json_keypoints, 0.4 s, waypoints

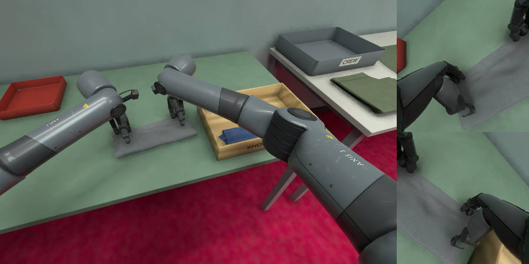R 643 78 32, -34 -15 -93, 85 39 -37, 70, tips 17 4 124, 27 90 125, 6 90 124, -16 90 121. L 561 261 32, -34 -16 -93, -85 -38 37, 69, tips 17 -4 124, 27 -89 125, 6 -90 124, -16 -90 121. Base. Head 0 49. Camera 127 0 536, 66 0 -75, 0 -100 0
{"right": {"points": [683.6, 96.5, 143.7, 605.0, 61.2, 48.9, 680.8, 95.7, 15.7], "thumb": [16.7, 3.6, 123.5], "index": [27.4, 89.6, 125.4], "middle": [5.6, 90.0, 124.4], "ring": [-16.4, 89.9, 121.4]}, "left": {"points": [601.4, 279.9, 143.2, 523.6, 243.5, 48.4, 598.9, 277.7, 15.3], "thumb": [17.0, -3.6, 123.7], "index": [27.4, -88.6, 125.2], "middle": [5.6, -89.7, 124.2], "ring": [-16.5, -90.4, 121.3]}, "base": [0.0, 0.0, 0.000], "head": [0.002, 0.849]}

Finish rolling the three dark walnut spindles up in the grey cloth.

{"right": {"points": [692.0, 99.1, 142.4, 612.6, 63.5, 48.1, 689.1, 98.3, 14.1], "thumb": [16.7, 3.2, 123.2], "index": [27.5, 92.5, 125.2], "middle": [5.6, 90.0, 124.9], "ring": [-16.6, 90.1, 121.4]}, "left": {"points": [612.7, 283.4, 141.7, 533.6, 246.5, 47.6, 610.8, 281.5, 13.3], "index": [27.4, -91.6, 124.8], "middle": [5.6, -90.0, 124.2], "ring": [-16.6, -90.0, 121.3]}, "head": [0.003, 0.848]}
